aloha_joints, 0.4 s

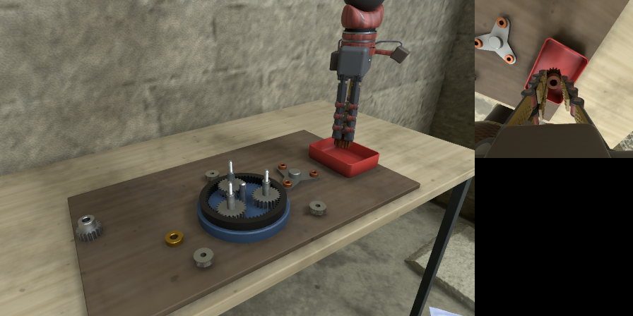R joints 42 21 38 88 1 33 -42, 444 -372 98, 1 0 -100, -2 -100 0, 24. Torso joints 262. Base. Camera 349 308 367, 43 -78 -46, -88 -47 -3
[0.737, 0.363, 0.661, 1.542, 0.013, 0.569, -0.727, 0.18, 0.262, 0.000, 0.000, 0.000]

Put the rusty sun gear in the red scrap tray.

[0.734, 0.425, 0.690, 1.514, 0.002, 0.500, -0.715, 0.28, 0.262, 0.000, 0.000, 0.000]
